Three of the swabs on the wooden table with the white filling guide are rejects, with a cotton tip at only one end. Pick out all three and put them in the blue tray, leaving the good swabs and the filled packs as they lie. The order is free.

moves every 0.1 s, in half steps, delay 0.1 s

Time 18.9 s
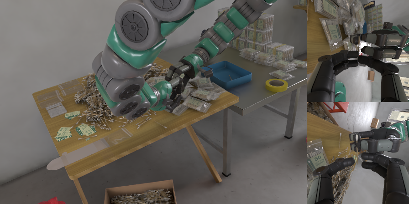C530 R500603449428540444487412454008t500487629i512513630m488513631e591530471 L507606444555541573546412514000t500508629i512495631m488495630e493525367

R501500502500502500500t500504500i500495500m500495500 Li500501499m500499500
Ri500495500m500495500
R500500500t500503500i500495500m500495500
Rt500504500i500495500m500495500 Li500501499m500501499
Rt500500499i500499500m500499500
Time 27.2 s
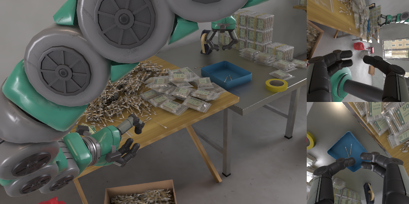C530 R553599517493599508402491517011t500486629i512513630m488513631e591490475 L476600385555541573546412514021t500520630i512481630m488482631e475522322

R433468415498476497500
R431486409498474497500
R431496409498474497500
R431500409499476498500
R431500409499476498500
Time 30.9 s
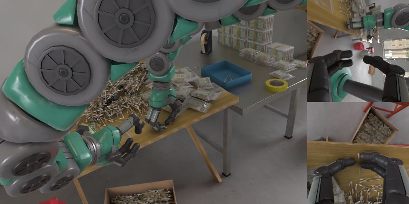C530 R492631436493600499421494439010t500486628i512513630m488513631e551534419 L476600385555541573546412514021t500520630i512481630m488482631e475522321

Rt500504502i500496501m500495500
R500508497
Ri500496500m500495500 L500500500
Rt500503501i500495500m500495500
Rm500495500
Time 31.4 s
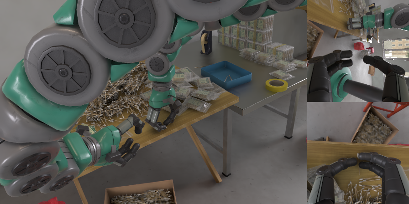C530 R491631436493600499421494439000t500491628i512509630m488508631e551534419 L476600385555541573546412514021t500520630i512481630m488482631e475522322

R502508496t500502501i500496501
Rt500503501i500497501
Rt500499500i500501500m500499499
Rt500501499i500500499m500498498
hold
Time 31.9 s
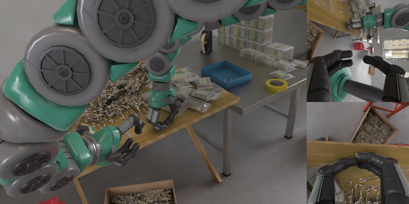C530 R491631436493600499421494439000t500492628i512506630m488506630e551534419 L476600385555541573546412514021t500520630i512481630m488482631e475522322

R502504496t500502500i500499500m500497499
R502496496t500502500
R502486496
R500474500
R498472501
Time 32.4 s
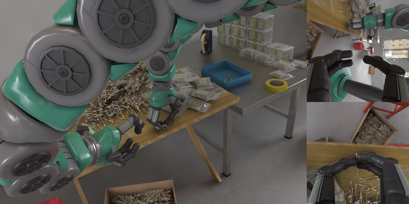C530 R492628435493600499421494439000t500492629i512506630m488505630e550529420 L476600385555541573546412514021t500520630i512481630m488482631e475522322

hold
hold
hold
hold
hold
hold
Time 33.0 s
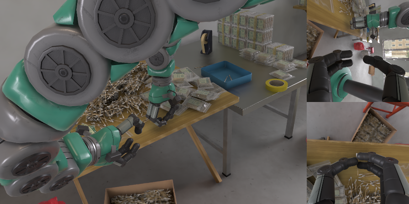C530 R492626436493600499421494439000t500492629i512506630m488505630e550527420 L476600385555541573546412514021t500520630i512481630m488482631e475522322

R500500497
hold
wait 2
R500474500i500498499m500499500
R502448503500502500500
R509422516500512500500
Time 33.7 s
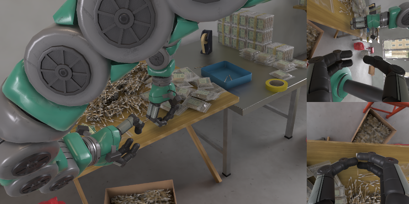C530 R492623435493600499421494439000t500492629i512506630m488505631e549520420 L476600385555541573546412514021t500520630i512481630m488482631e475522322

R518412531500522500500i500499500
R526410543500528500500t500501499m500499500
R537416550502530499500
R547428565502532499500
R554448577500532500500
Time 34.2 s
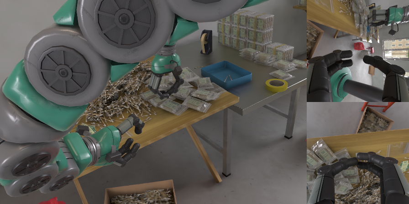C530 R499601445492600501410494457000t500492629i512506630m488505631e553494426 L476600385555541573546412514021t500520630i512481630m488482631e475522322

R559468583500530500500
R562482588500530500500
R563492590500530500500
R563496590501530502500
R562500588503530500500
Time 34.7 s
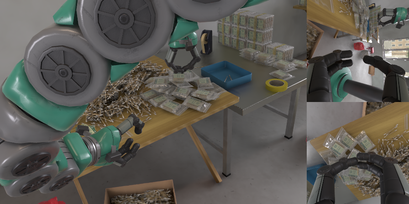C530 R516595470492600504401492487000t500492629i512506630m488505631e564486441 L476600385555541573546412514021t500520630i512481630m488482631e475522322

R565502589503530500500
R565502586501530502500
R565500586501528502500
R566500590501530502500e543508548
R562502588501530502500
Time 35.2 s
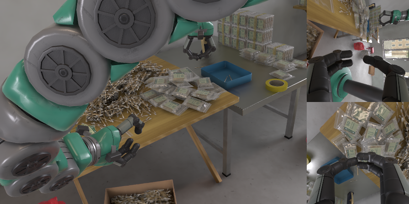C530 R532595491492599507401491511000t500492629i512506630m488505631e575485455 L476600385555541573546412514021t500520630i512481630m488482631e475522321

R564506587501530502500
R564512587501530502500 L500500500
R561526587502530503500
R557540582502530503500
R554554574501530504500
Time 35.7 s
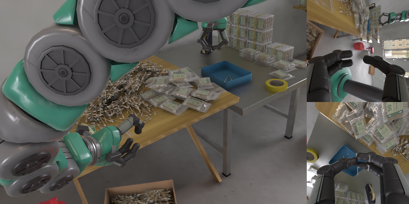C530 R548599514492599509408489538000t500492629i512506630m488505631e586494468 L476600385555541573546412514021t500520630i512481630m488482631e475522321

R548566569501528504500
R544578560502528503500
R538582552502528503500
R532578544502526503500
R528570539502522503500e526570526
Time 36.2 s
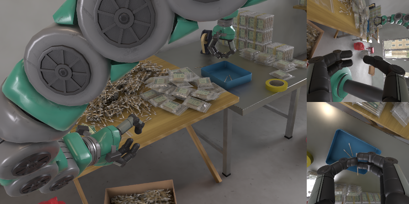C530 R560618531492599511421486560000t500492629i512506630m488505631e592518476 L476600385555541573546412514021t500520630i512481630m488482631e475522322

R521556529502518503500e524548527
R515540524501514504500e523530525
R505522511501508504500 L500500500
hold
L500500500
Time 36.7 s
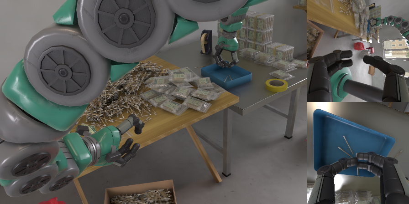C530 R564629537491599513430484570000t500492629i512506630m488505631e597526481 L476600385555541573546412514021t500520630i512481630m488482631e475522321

hold
hold
hold
R498498501 L500500500
R497498502
hold
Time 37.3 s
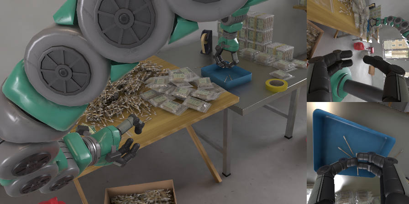C530 R564629537490599513430484570000t500492629i512506630m488505631e597526481 L476600385555541573546412514021t500520630i512481630m488482631e475522322

hold
hold
R503522498500500497500e504518505
R505544496e509536509
R505554496e514548509
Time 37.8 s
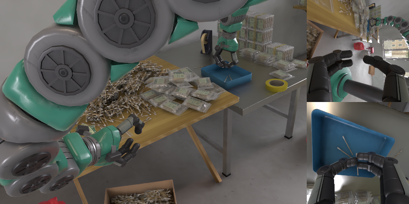C530 R565631537492599514430484570000t500492629i512506630m488505631e597530482 L477600385555541573546412514021t500520630i512481630m488482631e475522322

R502552499e518550507
R500538500e514544502
R498524501m500501500
R502514499t500501500m500500501
Rt500499500i500501500m500501500 L500500500
